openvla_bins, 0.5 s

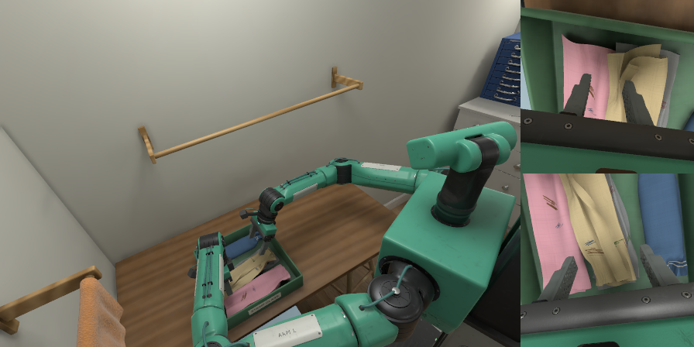R -14 273 1010, -26 86 44, -46 -51 72, 80. L -120 415 951, 20 87 45, -39 -35 85, 41. Base. Camera 1730, -13 -79 -60

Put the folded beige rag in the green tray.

128 128 128 128 128 128 187 114 122 138 129 151 144 85 128 128 128
